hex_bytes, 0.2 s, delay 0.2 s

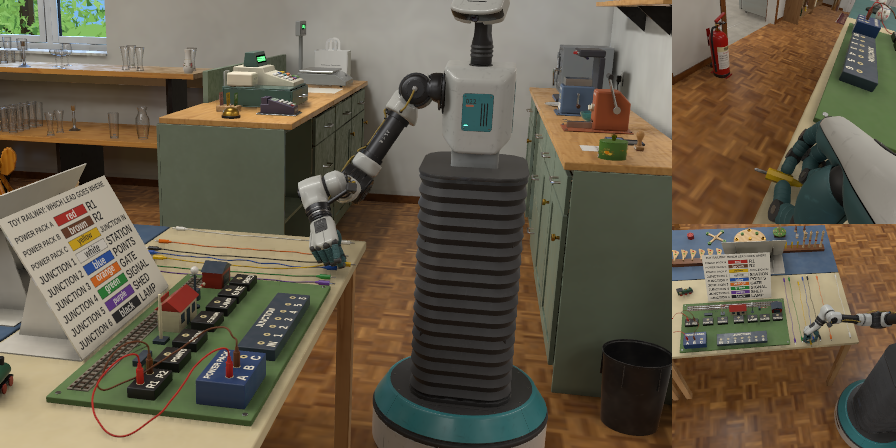R 34 637 1916, 42 91 -6, -11 -1 -99, 0, tips 18 35 106, 19 56 107, 7 44 66, -10 42 59, -22 41 53. Base. Camera 1416, 1 26 96, 100 -2 0

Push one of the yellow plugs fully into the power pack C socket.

82E80959F7A979867CFFF80381B7E78037DA7E880080C7FF8018087EB7FC80C7F9800800800
